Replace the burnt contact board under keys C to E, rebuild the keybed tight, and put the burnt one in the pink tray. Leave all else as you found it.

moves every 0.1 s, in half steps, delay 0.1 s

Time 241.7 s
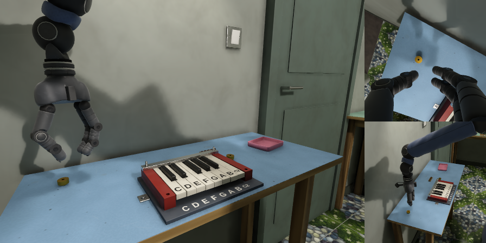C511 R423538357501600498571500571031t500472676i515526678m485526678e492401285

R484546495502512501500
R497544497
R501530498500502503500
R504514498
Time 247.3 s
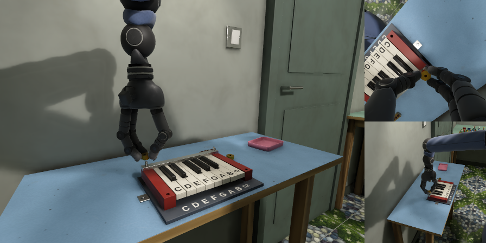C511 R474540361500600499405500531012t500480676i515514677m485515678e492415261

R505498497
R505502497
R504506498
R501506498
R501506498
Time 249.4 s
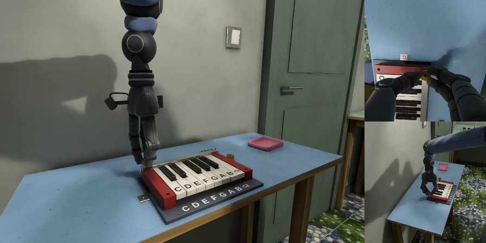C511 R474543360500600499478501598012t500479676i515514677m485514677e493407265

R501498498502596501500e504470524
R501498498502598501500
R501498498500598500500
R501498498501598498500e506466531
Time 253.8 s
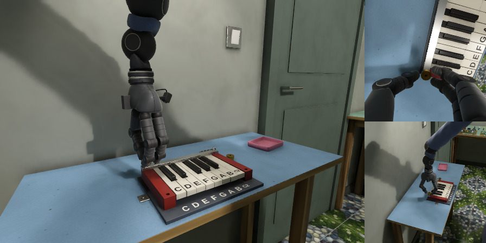C511 R474542361500600499576499435026t500475676i515523678m485524678e501380284

R501496498499402502500
R501496498499402502500e482544478
R503498497499402502500
R503498497500400500500
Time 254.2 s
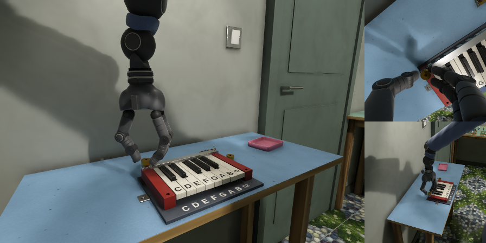C511 R474542361500600499600500505026t500475676i515523678m485524678e498388277

R504496498500402500500e485546480
R503496497497402500500
R503496500497402500500e487542487
R503498500500400500500
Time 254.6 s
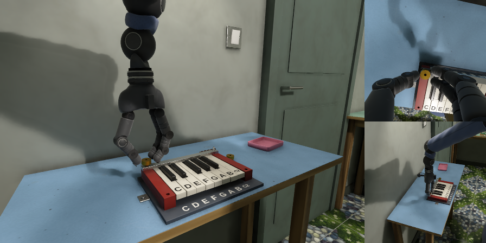C511 R474542360500600499569501573026t500475676i515523678m485524678e495397270

R504496498499402502500e489542486
R504496498497402500500
R504498498498402499500e489542491
R503500500500404500500
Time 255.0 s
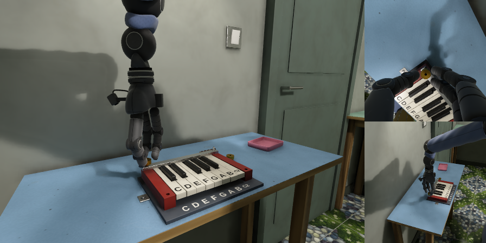C511 R474542360500600499500501600026t500475676i515523678m485524678e494405265

R503498500499408502500
R506500499499406502500e491540498
R504500498499406502500t500504500i500496500m500496500
R503500500500406500500
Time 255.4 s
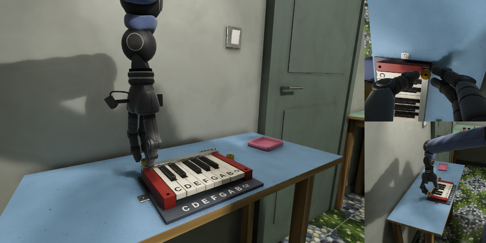C511 R475543360500600499434500575026t500475676i515523678m485524678e492413262

R503500500498410499500m500496500e493536499
R503498500498442499500t500504500i500496500m500496500
Rt500499500i500496500m500496500
Rm500496500
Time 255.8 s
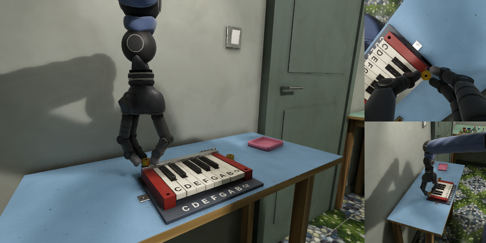C511 R475543361501600499405501531017t500479676i515518678m485519678e492418261

Ri500496500m500501500
R503498500500504500500t500506499i500497499m500496499
R503498500502536501500t500513496i500493497m500492497
R503496497502574501500t500514495i500492496m500490496
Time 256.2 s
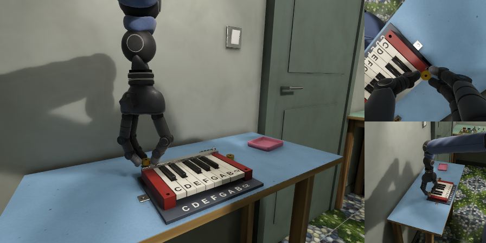C511 R475543361500600499409501542014t500480676i515516677m485516678e492417261

R501496498500590500500t500509497i500494498m500494498e501472521
R500496500500594500500t500510496i500492497m500493497
R501496498502594501500t500513495i500491497m500492497e504466521
R501494498503594500500t500514494i500489496m500491496
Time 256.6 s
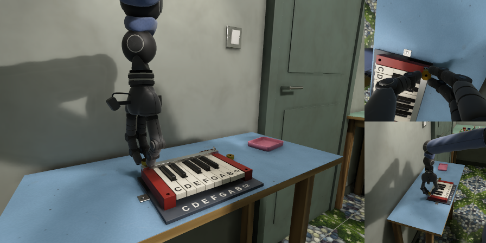C511 R474543360500600499458501591013t500481676i515516677m485516677e493409264

R500496500503594500500t500515494m500490496
R502496501502596501500t500516494i500488496m500489496e504468524
R502494501502598501500
R502494501501600498500e504466529
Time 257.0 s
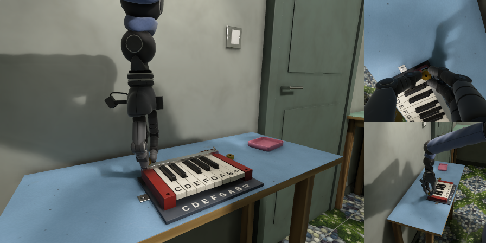C511 R474543360500600499530501595012t500481676i515515677m485515677e494401268

R502496501501600498500
R503496503503598500500e506468531
R503496503503598500500
R503496503502600501500
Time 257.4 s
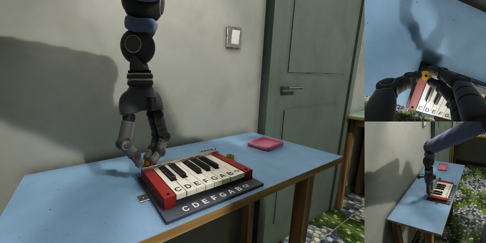C511 R474543360500600499583500556012t500481676i515515677m485515677e496393274

R503496503502600501500e508470535
R504496501501598498500
R504496501501598498500e510468542
R504496501501598498500
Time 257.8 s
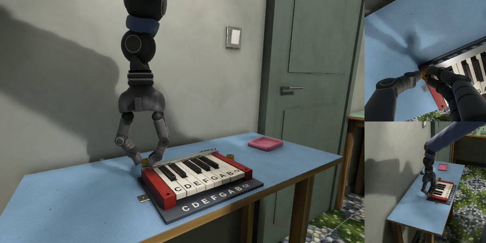C511 R473543360500600499599500484012t500481676i515515677m485515677e499384281

R506496502501598498500
R506496502503598500500e510474542
R507496501503600500500
R507496501501600498500
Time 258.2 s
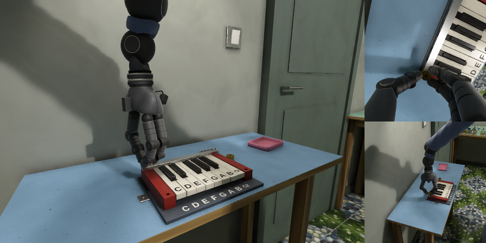C511 R474543361500600499560500420012t500481676i515516678m485515677e502376289

R506496499501598498500e514476550
R506496499500598500500
R506496499502598501500
R506498499501600498500
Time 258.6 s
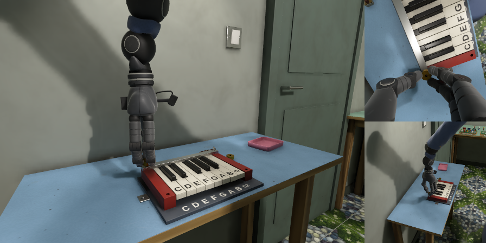C511 R474543361500600499480499402012t500482676i515516678m485516677e506369299

R505496497501600498500e517482555
R504496498501598498500
R504498498503598500500t500511495i500491496m500492497
R504498498503600500500t500504499i500497499m500497499
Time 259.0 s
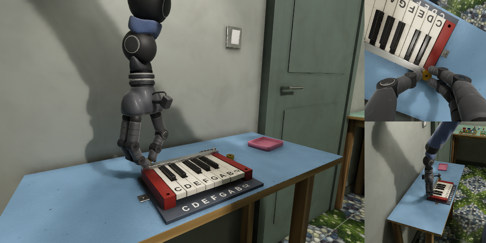C511 R474543361500600499418500443012t500482676i515516678m485516677e511363309

R504498498500596500500t500499500i500501500m500501500e519488562
R503498500500564500500t500498500i500502500m500502500
R503498500500526500500t500497500i500503500m500503500
Rt500496500i500504500m500504500
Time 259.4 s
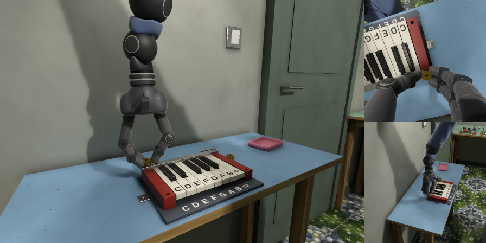C511 R474543361500600499401500487016t500480676i515519678m485518678e514361317

Rt500495500i500506500m500506500
Rm500504500
R503496500500496500500i500503500
R503494500500466500500
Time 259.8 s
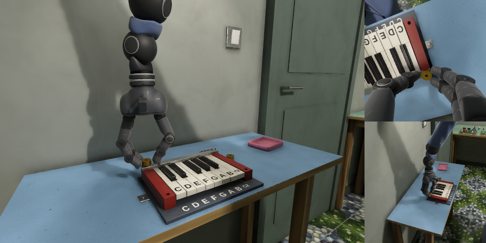C511 R474543361500600499401500487027t500475676i515524678m485523678e514361317

R501494498500426500500m500501500
R500494497499406502500e474526459
R500494500499402502500
R502494501499400502500
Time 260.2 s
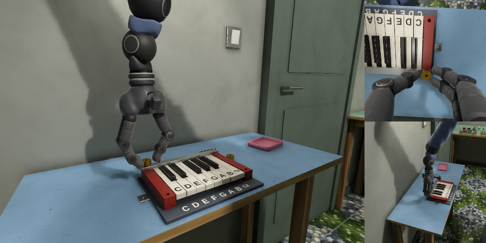C511 R474542361500600499429499430027t500475676i515524678m485524678e510364307

R502494501499402502500e475532461
R500492500499402502500
R501494498500402500500
R501496498500402500500e476538463
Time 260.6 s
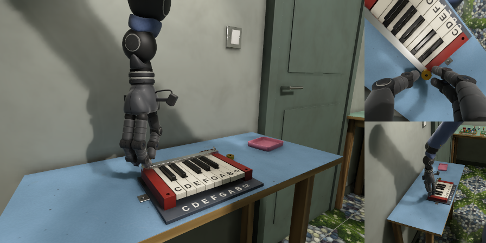C511 R474542361500600499487499401027t500475676i515524678m485524678e505370296

R501496498499400502500
R501496498499402502500
R501496498500402500500e480542468
R501496498500400500500
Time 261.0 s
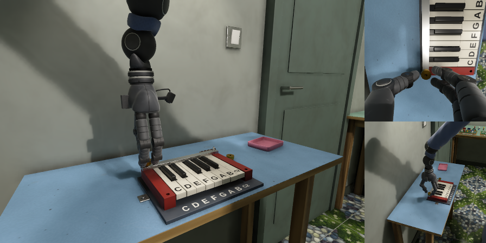C511 R474542361500600499566500425027t500475676i515524678m485524678e502377287

R503496497497400500500
R503496497497402500500e481544476
R503498500499402502500
R501498498499402502500e483544476
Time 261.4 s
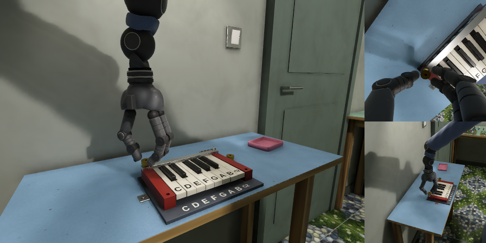C511 R474542360500600499598500482027t500475676i515524678m485524678e498386279

R503496497500402500500
R504496498500402500500e486542479
R503498497499400502500
R503496500499402502500
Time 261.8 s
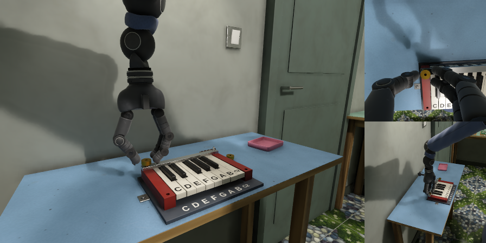C511 R474542360500600500583500555027t500475676i515524678m485524678e496394272

R503496500498402499500e487542487
R503498497498402499500
R503498497499402502500
R504498498499402502500e489544491
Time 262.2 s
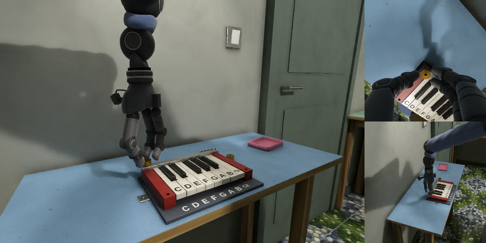C511 R474542360500600499523501597027t500475676i515524678m485524678e494403266

R506498499497404500500
R503498500497406500500
R504500501500406500500e492540491
R504500498500406500500t500503500i500496500m500497500
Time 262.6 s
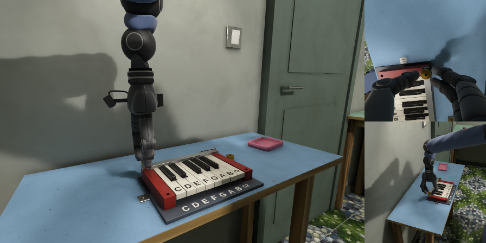C511 R474542360500600499451501587027t500475676i515524678m485524678e493411263

R504498498499406502500t500504500i500495500m500496500
R503498500499408502500e493538499
R503500503500434500500t500504500i500495500m500496500
R503498500500472500500t500504500i500495500m500496500
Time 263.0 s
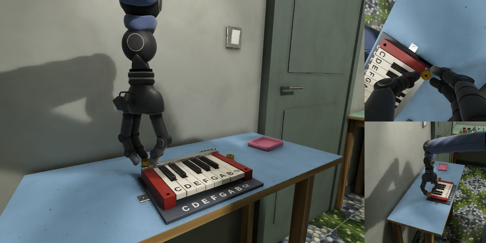C511 R475543361500600499407500536020t500478676i515520678m485521678e492418261

Rt500499500i500495500m500496500
Ri500499500m500496500
R503498500500502500500t500505498i500496498m500497499
R503498500500530500500t500513496i500492497m500493497
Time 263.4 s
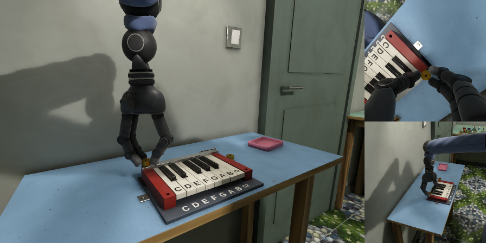C511 R475543361500600499405500531018t500477676i515517678m485518678e492418261

R503496500500568500500t500519493i500488495m500489495e500478516
R501496498500590500500i500488495m500489495
R501496498502594501500i500488495m500489496e502470520
R500496500503594500500
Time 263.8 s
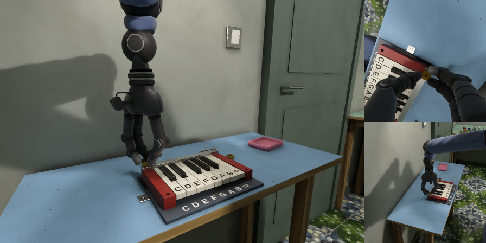C511 R475543360500600499440501580012t500481676i515516677m485516677e492411263

R500496500501594498500
R500496500502596501500e504468524
R502496501502598501500
R502496501502596501500e504468527
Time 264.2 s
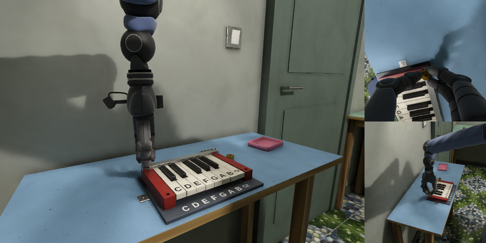C511 R474543360500600499499501600012t500481676i515515677m485516677e494404267

R502496501503598500500
R502496501503600500500e506470528
R502496501503600500500
R504496501503598500500e506470533
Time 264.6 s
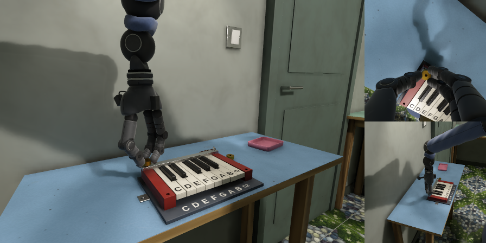C511 R474543360500600499568501573011t500481676i515515677m485515677e496395272

R504496501502598501500
R504496501500598500500
R504496501501600498500e508470538
R504498501501600498500
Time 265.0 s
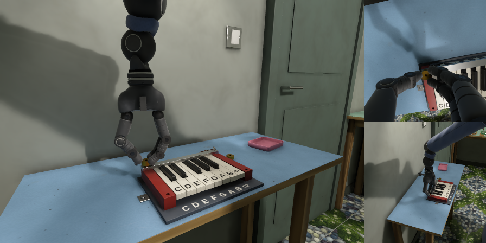C511 R473543361500600499600500496011t500481676i515515677m485515677e498386279

R504498501503598500500
R504496501503598500500e510472539
R504496501501600498500
R506498499501598498500
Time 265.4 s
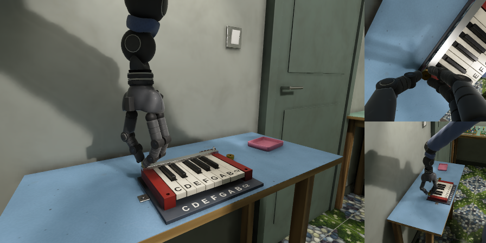C511 R474543361500600499570499429011t500482675i515515677m485516677e501378287

R506498499501598498500e513474547
R504498498501600498500
R506498499501598498500
R504498498503598500500e514478550
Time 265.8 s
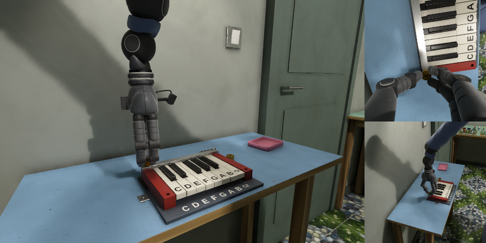C511 R474543361500600499511499401011t500482675i515515677m485516677e505371296

R504498498502598501500
R504498498500598500500
R504498498501600498500
R504500498501598498500t500512495i500490496m500491496
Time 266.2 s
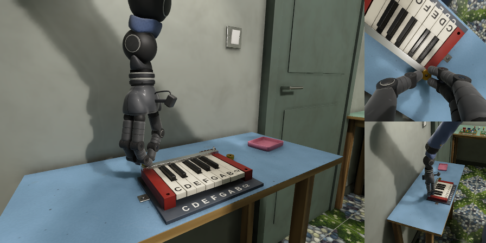C511 R474542361500600499440499420011t500483675i515515677m485516677e509365306

R501498498502598501500t500505499i500496499m500496499e519488559
R503498500502598501500t500499500i500501500m500501500
R503500500500574500500t500498500i500502500m500502500
R502500501500532500500t500497500i500503500m500503500
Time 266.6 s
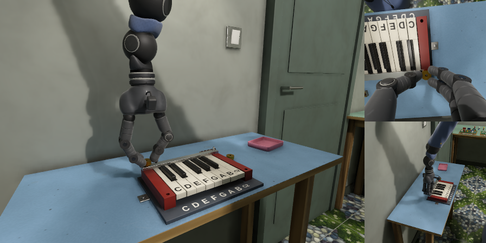C511 R474542360500600499402500481013t500481676i515517678m485518677e514360317

Rt500496500i500503500m500504500
R501498498i500503500
Rm500502500
R503494500500474500500i500502500m500501500
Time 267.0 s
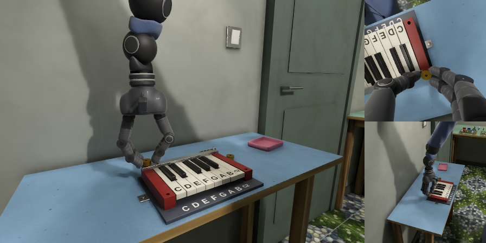C511 R474543361500600499401500488021t500477676i515520678m485521677e514361317

R503494500500434500500t500499500i500503500m500501500
R501494498500408500500t500498500m500502500e474526459
R501494498499400502500t500498501
R500494500499402502500m500502501
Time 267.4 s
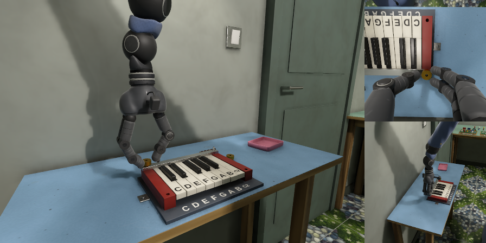C511 R474542361500600499426499432025t500476676i515523678m485523677e510364308

R502494501499402502500
R502494501500402500500i500501500e476534463
R501496498500400500500
R500496497499402502500
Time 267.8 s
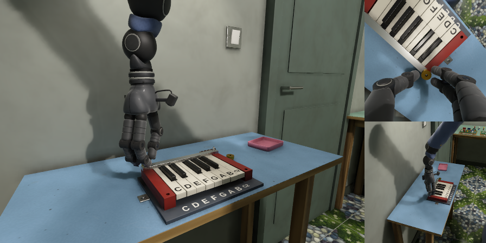C511 R474542361500600499494499400027t500475677i515524678m485524678e506370296

R501496498497402500500
R501496498498402499500e477540468
R501496498500402500500
R501496498499402502500
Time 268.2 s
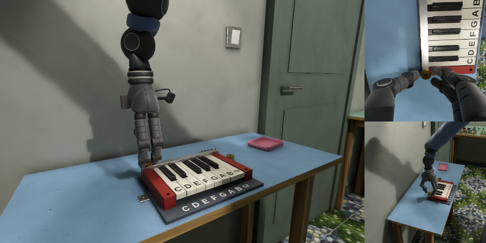C511 R474542361501600499556499417027t500475677i515524678m485524678e502377287

R503496497499402502500e482542475
R503496500499402502500
R503498500499400502500
R503498497499402502500e483544476
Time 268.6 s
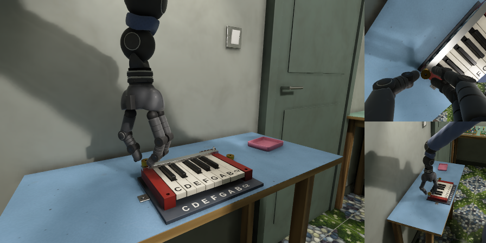C511 R474542361500600499599500488027t500475677i515524678m485524678e498385279

R503496497500402500500
R503496500500402500500
R501498498497402500500e484544487
R503498497497402500500
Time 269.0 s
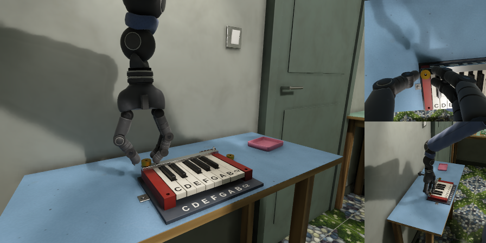C511 R474542360500600500585500552027t500475677i515524678m485524678e496394272

R504496498500402500500e489542486
R504496498500400500500
R504496498499402502500
R504498498499404502500e489542491
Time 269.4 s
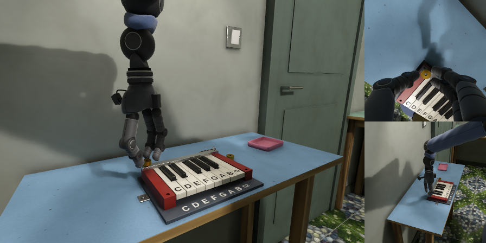C511 R474542360500600499517501599027t500475677i515524678m485524678e494403266

R503498500497404500500
R503498500498406499500e491540495
R504500501500406500500
R504500498499406502500t500503500i500499501m500497500
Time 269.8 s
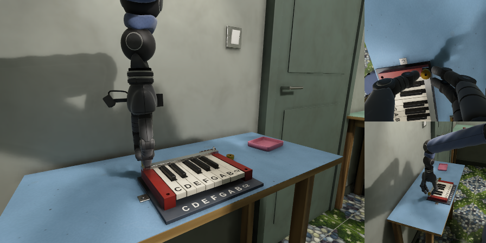C511 R474542360500600499446501584027t500475677i515524678m485524678e493411263

R504500498499408502500t500505500i500496501m500494500e493536496
R503500500500406500500t500505500i500496500
R504498501500428500500t500505500i500494500m500494500
R503498500500466500500t500500499i500494500m500494500
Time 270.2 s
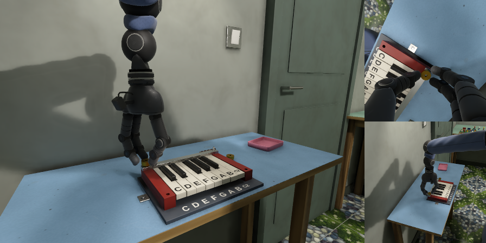C511 R475543360500600500408500538019t500479677i515521678m485519678e492418260

Rt500500499m500499500
Ri500494500
Rt500504499i500497499m500496498
R503496500500522500500t500511497i500494497m500491497
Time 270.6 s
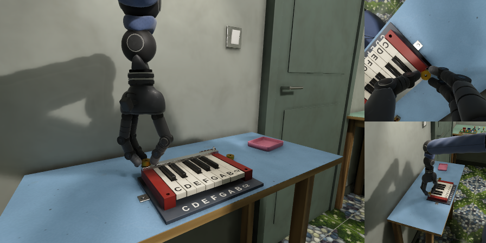C511 R474543360500600500405500530017t500478676i515516679m485518679e492418260

R503496500500562500500t500514495i500492496m500488496e499480520
R503496500500588500500i500492496
R501496498500594500500t500513495i500491496m500488496e501470521
R501496498502594501500t500515494i500489496m500487495
